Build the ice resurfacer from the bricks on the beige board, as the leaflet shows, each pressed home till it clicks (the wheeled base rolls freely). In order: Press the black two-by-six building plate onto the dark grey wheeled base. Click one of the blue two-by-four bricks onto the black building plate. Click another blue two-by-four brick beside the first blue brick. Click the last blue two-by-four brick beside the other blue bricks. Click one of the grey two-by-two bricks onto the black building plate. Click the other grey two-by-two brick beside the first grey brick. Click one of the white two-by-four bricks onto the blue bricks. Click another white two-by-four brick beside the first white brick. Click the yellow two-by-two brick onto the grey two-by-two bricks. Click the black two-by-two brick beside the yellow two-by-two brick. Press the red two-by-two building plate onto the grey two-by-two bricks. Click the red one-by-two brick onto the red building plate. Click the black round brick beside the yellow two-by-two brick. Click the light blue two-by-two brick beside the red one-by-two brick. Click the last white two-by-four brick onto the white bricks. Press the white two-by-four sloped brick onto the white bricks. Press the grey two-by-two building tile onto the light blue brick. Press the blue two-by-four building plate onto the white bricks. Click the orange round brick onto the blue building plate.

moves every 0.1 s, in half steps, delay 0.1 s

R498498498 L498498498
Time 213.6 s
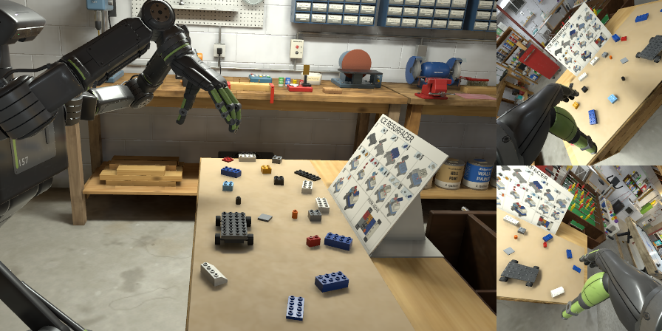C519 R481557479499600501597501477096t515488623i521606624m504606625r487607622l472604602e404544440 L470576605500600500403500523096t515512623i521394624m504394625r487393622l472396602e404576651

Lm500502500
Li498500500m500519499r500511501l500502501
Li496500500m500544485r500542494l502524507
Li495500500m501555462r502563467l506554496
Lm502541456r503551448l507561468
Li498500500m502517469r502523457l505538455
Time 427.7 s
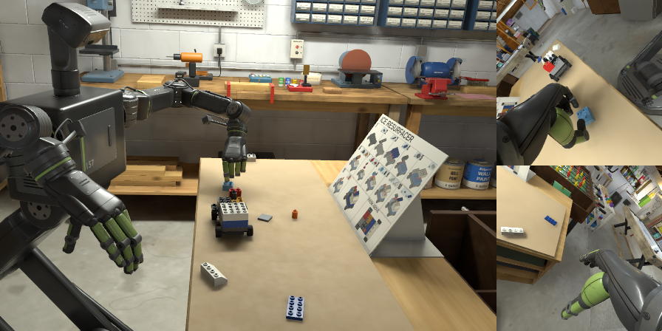C519 R446593407500600501597501475096t515488623i521606624m504606625r487607622l472604602e353574401 L490629583500600500509500600014t517474606i517433607m506457574r490460566l478461560e438576655

hold
hold
L500500498
hold
L500500498
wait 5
L502510502500504500500
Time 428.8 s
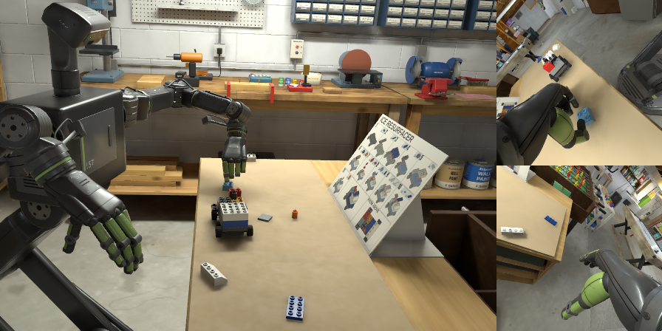C519 R446593407500600501597501475096t515488623i521606624m504606625r487607622l472604602e353574401 L490629583500600500509500600014t517474606i517433607m506457574r490460566l478461560e438576655

L504520503500506500500
L504520501
L502510502500502500500
hold
hold
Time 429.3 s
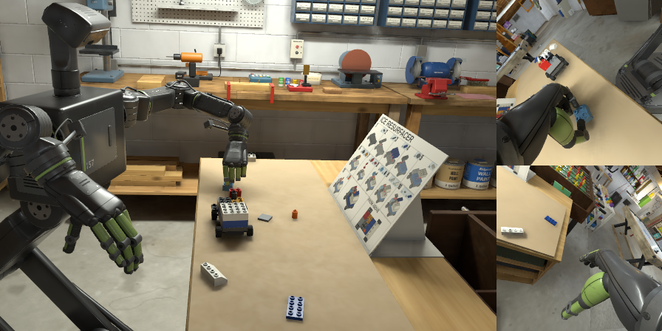C519 R446593407500600501597501475096t515488623i521606624m504606625r487607622l472604602e353574401 L491633583500600500512500599014t517474606i517433607m506457574r490460566l478461560e439577654

hold
L500500500t500495500i500505500
hold
Li501505500
Li501505500
Lt500503500i500501500
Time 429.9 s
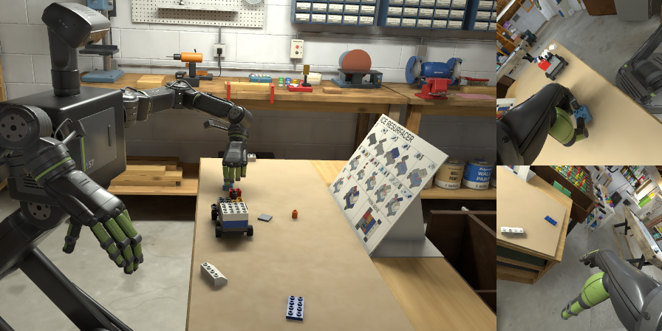C519 R446593407500600501597501475096t515488623i521606624m504606625r487607622l472604602e353574401 L491633583500600500512500599008t517470606i518437608m506457574r490460566l478461560e439577654

Lt500500499i500503499l501500499
Lt501496498i501505497m500500497r500500497l501500497
Lt501493498i501507497
Lt501496499i501504498m500500497r500500497l501500497
Li501505497m500500497r500500497l501499497
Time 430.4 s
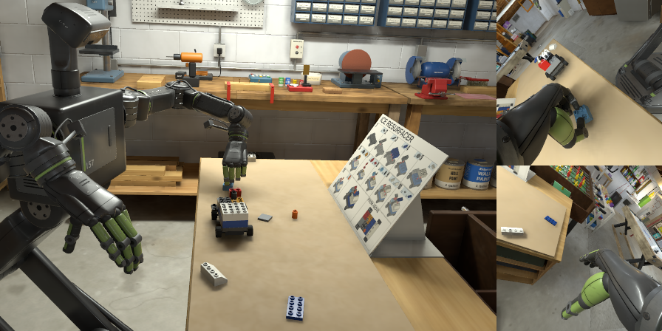C519 R446593407500600501597501475096t515488623i521606624m504606625r487607622l472604602e353574401 L491633583500600500512500599008t517470606i518438608m506457571r490460563l479461557e439577654

Lt501498499i501504498m500500497
Lm500500497r500500497l500500498
Lt500497498i501505497m500500497r500499497l500500498
L500492498t500496498i501506497m500500497
L500478498t500495498i501507497m500500497r500499498l500499498
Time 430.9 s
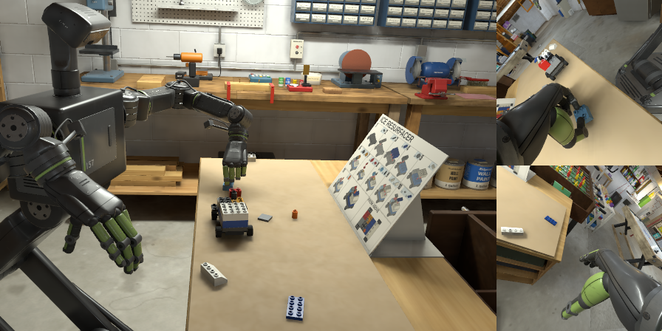C519 R446593407500600501597501475096t515488623i521606624m504606625r487607622l472604602e353574401 L491633583500600500512500599008t517470607i518438608m506456567r490460559l479460553e439577654

L500460498t500495497r500499498
L499444494t500498498i501505498m500499498
L499436474500496500500i501504498m500499499r499498499l500499500
Re500502500 L498434442500492500500m500499500r499499500e532486486
L499438413500488502500m500500501e551486473
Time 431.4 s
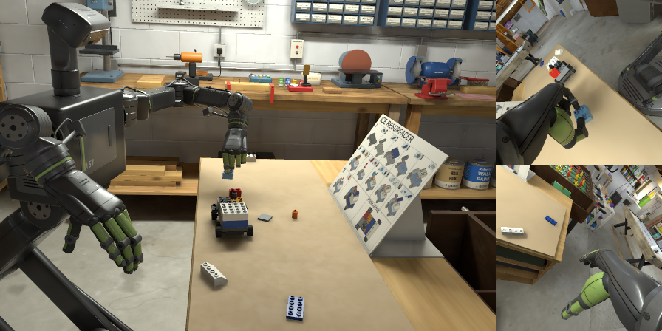C519 R446593407500600501597501475096t515488623i521606624m504606625r487607622l472604602e353574401 L490620579500600500510500600008t518470607i518438608m506456564r490458557l478459552e440576654

L498444397500486502500r500500501e564486463
L495452388500484500500e569482456
L495456386500484498500
L495464388498484500500
L496474394498484500500
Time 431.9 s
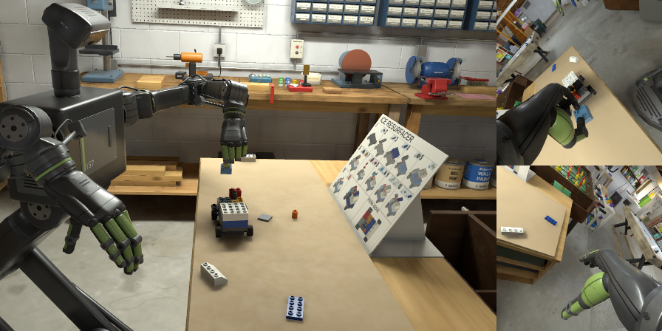C519 R446593407500600501597501475096t515488623i521606624m504606625r487607622l472604602e353575401 L489607551500600501497499600008t518470607i518438608m506456564r490458558l478459552e457571643

L497484404498486500500t500497498i501506497r500500499
L496498424498488500500t500496498m500500499l500500499
L497510448t500497498r500499498
L497516474500496500500t500498498i501505497m500499499r500499499
L499514492i501504498
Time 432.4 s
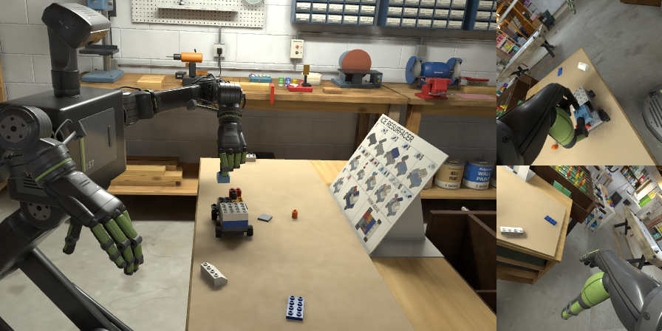C519 R446593407500600501597501476096t515488623i521606624m504606625r487607622l472604602e353575401 L488606529500600500487500599008t518470607i518438608m506456564r490457556l478459551e472567628

Lm500500501r500500501l501500501
hold
Lr500501501
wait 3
L499500504i501505498
hold
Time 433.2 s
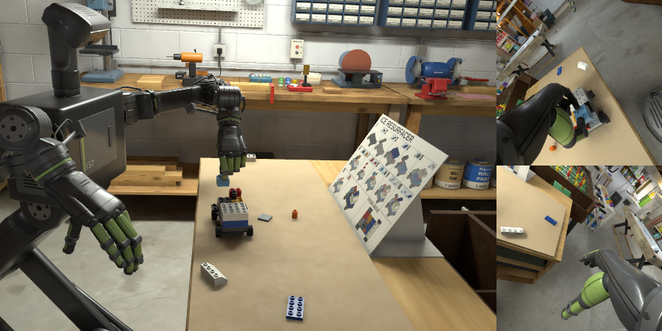C519 R446593407500600501597501475096t515488623i521606624m504606625r487607622l472604602e353575401 L488607529499600500486500599008t518469606i518438608m506455564r490458558l479459552e473568627

hold
L501498504t500497498m500500499r500499499
Li500506497l500500499
hold
hold
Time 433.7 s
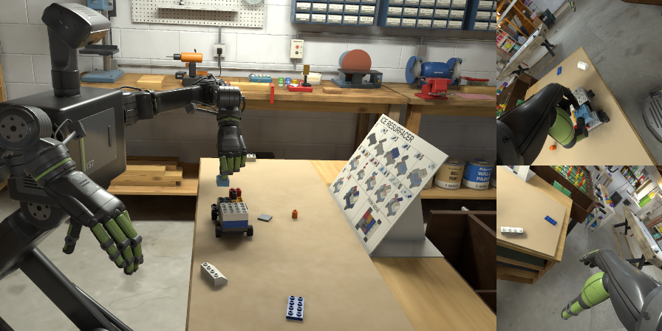C519 R446593407500600501597501475096t515488623i521606624m504606625r487607622l472604602e353575401 L488607529499600500486500599008t518469606i518438608m506455564r490457557l478459552e472568627

Lt500499499i501505498
Lm500500501r500500501l500500501
hold
Lr500501501
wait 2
L500512502500502498500e498496502
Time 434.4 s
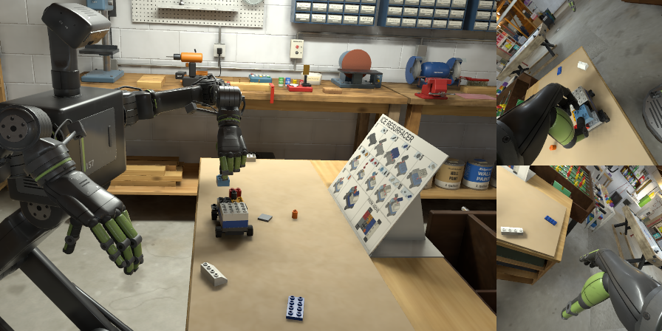C519 R446593407500600501597501475096t515488623i521606624m504606625r487607622l472604602e353575401 L488607529499600500486500599008t518470607i518438608m506455564r490458558l478459552e472568627

L502526502499502496500e498502502
L502532502
L500530502
L500522502
L502518502
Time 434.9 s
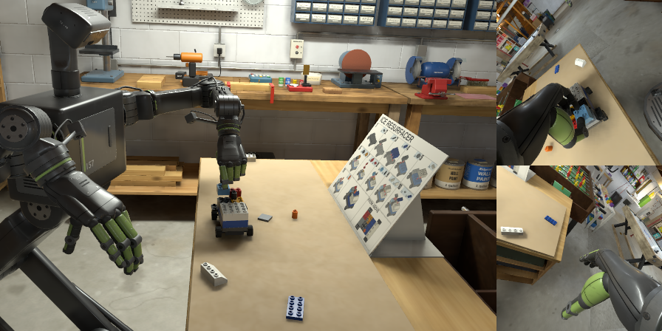C519 R446593407500600501597501475096t515488623i521606624m504606625r487607622l472604602e353575401 L488614529501600500487500599008t518470607i518438608m506455564r490458558l478459552e472569628

L502514500
L502510498
L502508500
L500508502
hold
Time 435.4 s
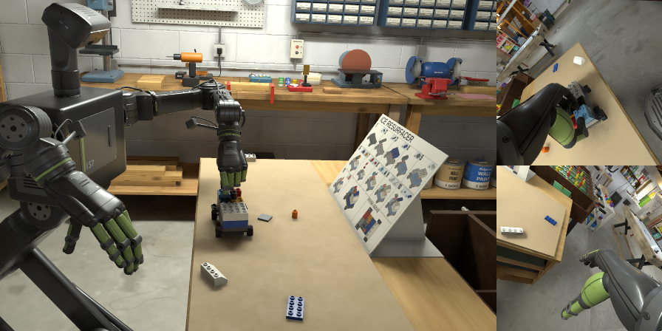C519 R446593407500600501597501475096t515488623i521606624m504606625r487607622l472604602e353575401 L489617529501600500487500599008t518470607i518438608m506455564r490458558l478459552e472571627

Lt499498498m500500501
Lt499497498i501506497m500500499r500499499
Lt499496498l501500499
Lt499495497i501507496r499499498
Lt499494497i501508496
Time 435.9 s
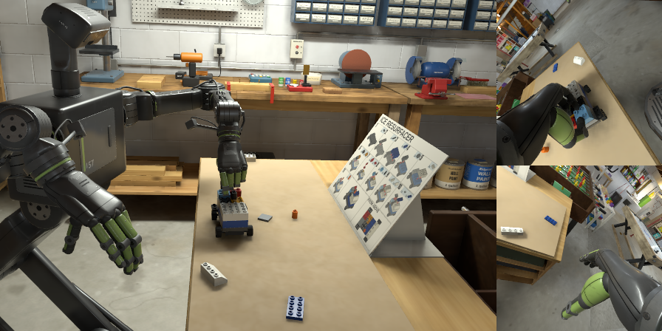C519 R446593407500600501597501475096t515488623i521606624m504606625r487607622l472604602e353575401 L489618529501600500487500599008t518470606i518438608m506455564r490457557l478459552e472571628

Li502509496
Lm500500499l500499500
L500502502
L500510502
L500518502
L499524504
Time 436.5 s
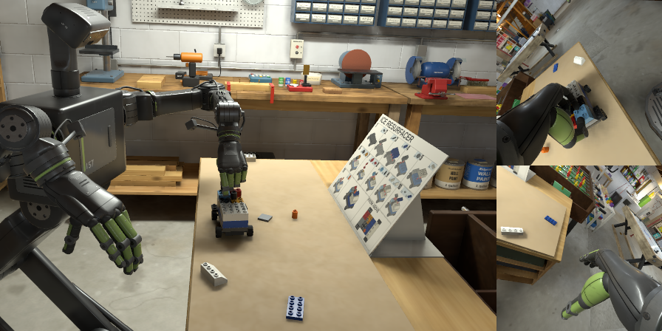C519 R446593407500600501597501475096t515488623i521606624m504606625r487607622l472604602e353575401 L489618529502600500487501599008t518469606i518438608m506455563r489457556l478458551e472572628

L501526504
L499526504
L499522506t500494498i501509497
L499510506
L499498506
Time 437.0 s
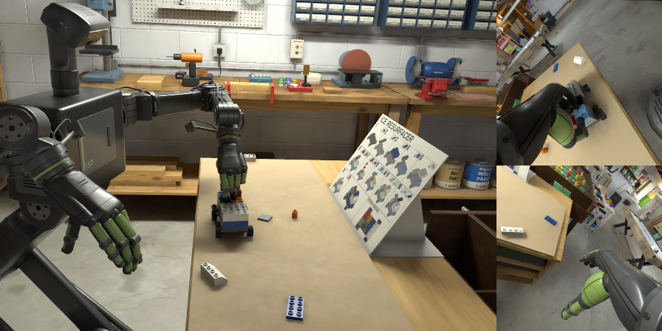C519 R446593407500600501597500475096t515488623i521606624m504606625r487607622l472604602e353575401 L489619528502600499487501599008t518469606i518437607m506455563r489457556l478458551e472572628

L501496504
hold
Li501507497
Lt500496498i501505498
Lt500498499i500503499
Lt500499500i500501500
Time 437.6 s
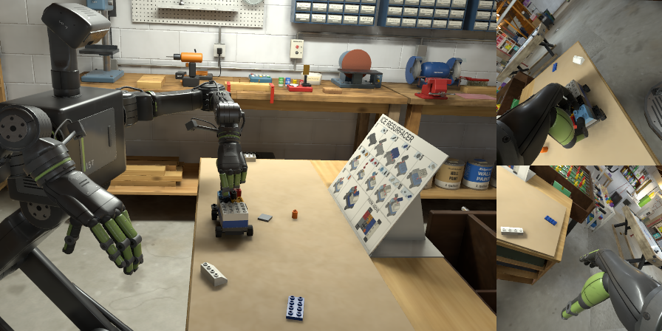C519 R446593407500600501597501475096t515488623i521606624m504606625r487607622l472604602e353575401 L489618529501600500487500599008t518470607i518438608m506455563r489457556l478458551e472572628

L500496502t500501500i500499500
Lt500504501i500497500
Lt500505500i500495500
Lt500503500m500501503r500501502l500501501
Lt500501499m500501506r500500504l501502505
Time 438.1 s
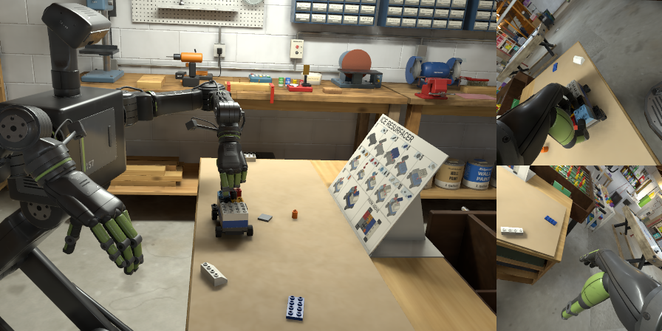C519 R446593407500600501597501475096t515488623i521606624m504606625r487607622l472604602e353575401 L489618529501600500487500599014t517474607i518434608m506455563r489457556l478458551e472572628

Lm500500507r500501504l500501503
L500496502m500500506r501503504l501502504
L500484502m500500505r501502504l501502503
L500470502m500500504r500501505l501501503
L499462510
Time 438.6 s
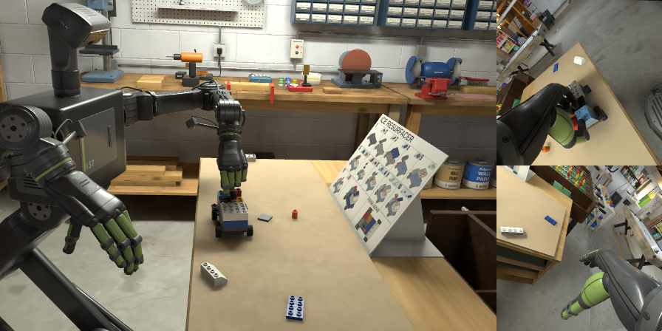C519 R446593407500600501597501475096t515488623i521606624m504606625r487607622l472604602e353575401 L489616529501600500487500599014t517474607i518433608m506456572r490460563l479461557e472572628

L501462526l500500502
L506472560500502500500r500500501
L510484591e444500564
L513494615
L514500623500502502500
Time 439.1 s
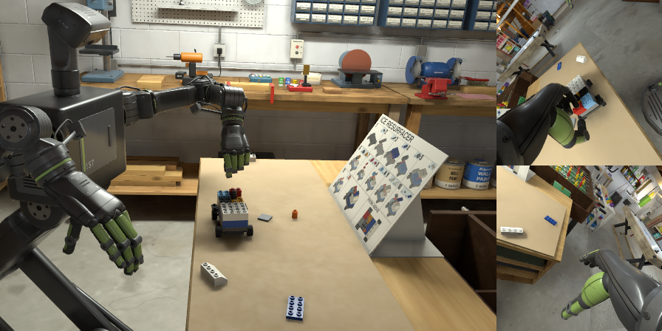C519 R446593407500600501597501476096t515488623i521606624m504606625r487607622l472604602e353574401 L491609543502600500488500599015t517474607i518433608m506456574r490460566l479461559e465570636

L515506627
L517510625500502500500
L517512625500502500500
L514512623
L514512623502502502500
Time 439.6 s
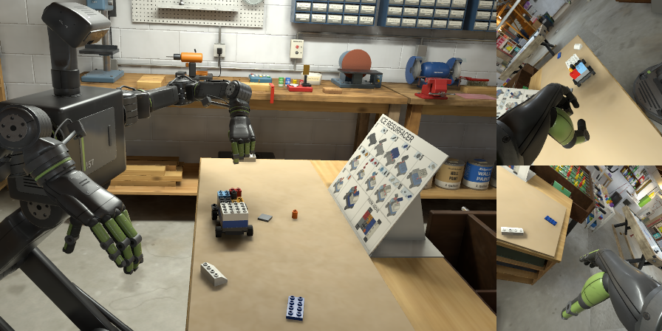C519 R446593407500600501597501475096t515488623i521606624m504606625r487607622l472604602e353574401 L495611577501600499489501599015t517474607i518433608m506456574r490460566l479461559e444574652

L516516623
L516518623500504500500
L516518623
L516518623
L516520623502502502500
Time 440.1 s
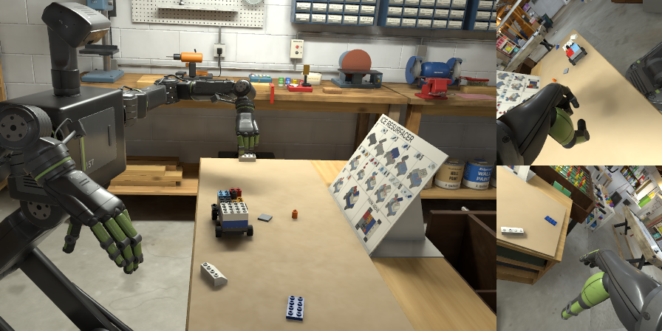C519 R446593407500600501597500475096t515488623i521606624m504606625r487607622l472604602e353574401 L500616611501600499491501600015t517474607i518433608m506456574r490460566l479461559e430574657

L516524623
L518526619502502500500
L517528615502502500500
L514528607
L512528589502502500500
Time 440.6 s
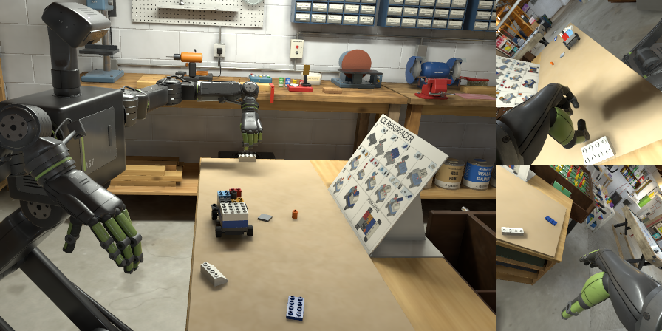C519 R446593407500600501597500475096t515488623i521606624m504606625r487607622l472604602e353574401 L504623643500600499492501600015t517474607i518433608m506456574r490460566l479461559e432575657

L511528567
L507524539
L505518520504502501500
L503508508
hold
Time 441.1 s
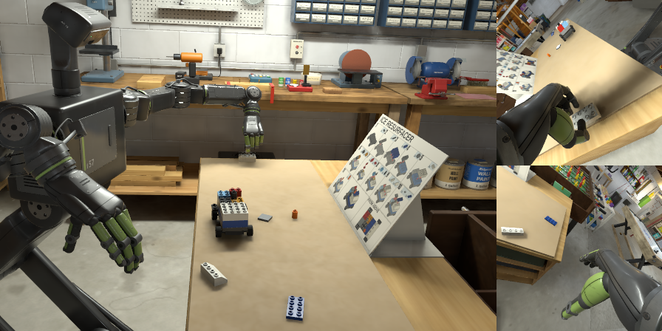C519 R446593407500600501597501475096t515488623i521606624m504606625r487607622l472604602e353574401 L506629657500600500494500600015t517474607i518433608m506456574r490460566l479461559e440577654

L500498498
hold
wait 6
L501498496
hold
hold
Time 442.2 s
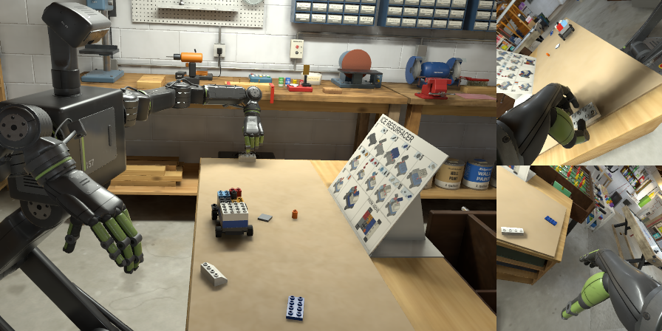C519 R446593407500600501597501475096t515488623i521606624m504606625r487607622l472604602e353574401 L506629656500600500494500600015t517474607i518433608m506456574r490460566l479461559e440577654

hold
L502510498500502500500
L501520496500504500500
L501516496500504500500
L502508498
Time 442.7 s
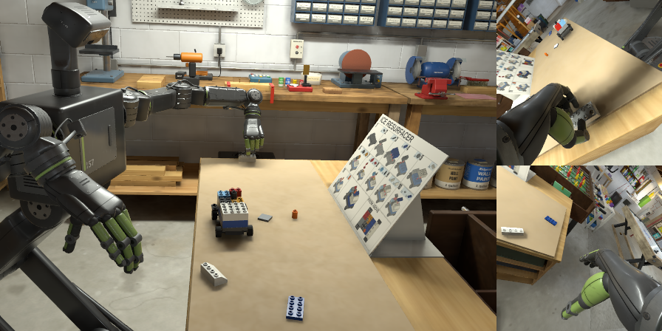C519 R446593407500600501597501475096t515488623i521606624m504606625r487607622l472604602e353574401 L506632656500600500495500600015t517474607i518433608m506456574r490460566l479461559e441577654

hold
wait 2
Lt500495500i500506500
hold
Li500506500
Lt500498500i501506500
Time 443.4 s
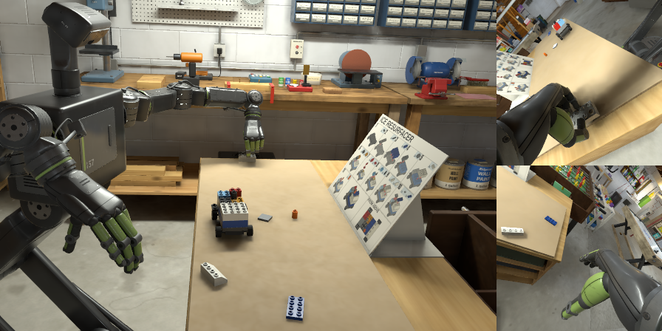C519 R446593407500600501597501475096t515488623i521606624m504606625r487607622l472604602e353574401 L506633656500600500496500600009t517471607i518437608m506456574r490460566l479461559e441577653

Lt500501499i501502498
Lt500498498i501505497m500500498r500500498l500499499
Lt500494497i501506496m500500497r500500497l501500497
Lm500500497l501499497
Lm500500497r500500497
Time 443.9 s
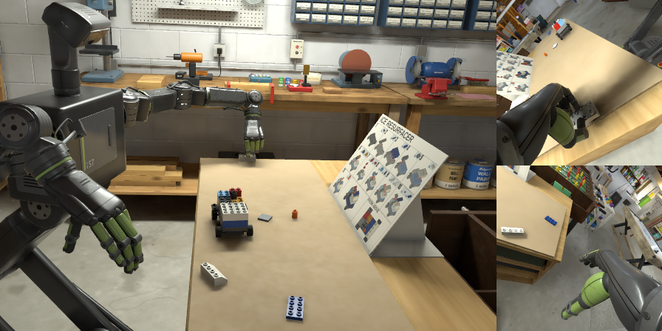C519 R446593407500600501597501475096t515488623i521606624m504606625r487607622l472604602e353574401 L506633656500600500496500600008t518470607i518439608m507456572r490460564l479461558e441577653

Lm500500497r500500497l501499498
Li501507496m500500497l500500498
Lm500500497r500500497l500500498
Lt501495497m500500497l500500498
L500490498t501492496i502510495m500500497r500499497l500499498
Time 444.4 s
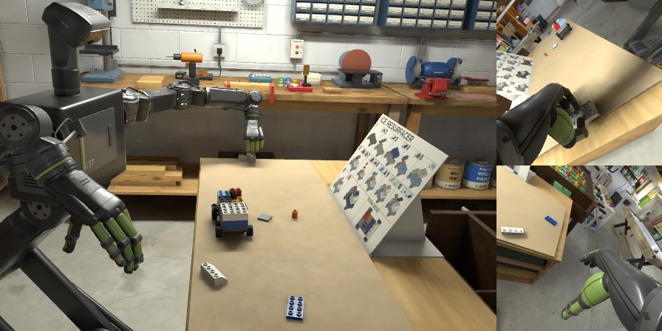C519 R446593407500600501597501475096t515488623i521606624m504606625r487607622l472604602e353574401 L506633656500600500496500600008t517470607i518438608m507456567r490460560l479460554e441577653

L500476498m500500497l500499498
L499460496r500499498l500499498
L499452492
L498450470m500499499r500499499l500499499
L495456434500498500500
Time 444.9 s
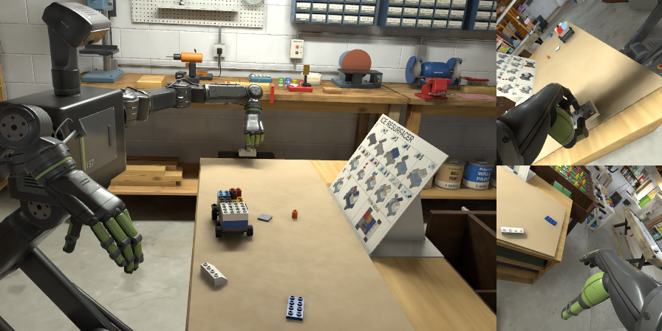C519 R446593407500600501597501475096t515488623i521606624m504606625r487607622l472604602e353574401 L506626655500600500496500600008t518470607i518439608m507456564r490459557l478459551e440576654

L493462404
L491466386498498500500r499499499
L492468378498496500500
L491472374
L491476374498498500500
